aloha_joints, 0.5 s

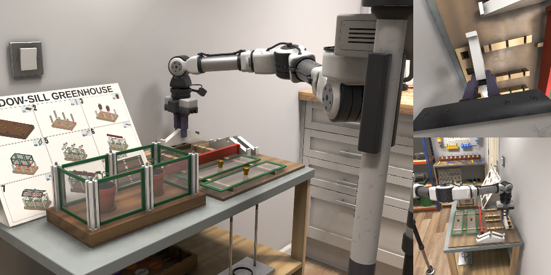R joints 42 98 -100 65 102 -84 113, 876 -105 76, 0 0 -100, -100 0 0, 18. Torso joints 603. Base. Camera -202 957 446, 65 -72 -25, -74 -67 1
[0.725, 1.713, -1.748, 1.143, 1.772, -1.469, 1.964, 0.16, 0.603, 0.000, 0.000, 0.000]

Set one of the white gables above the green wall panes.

[0.715, 1.814, -1.680, 1.367, 1.832, -1.519, 1.967, 0.00, 0.604, 0.000, 0.000, 0.000]
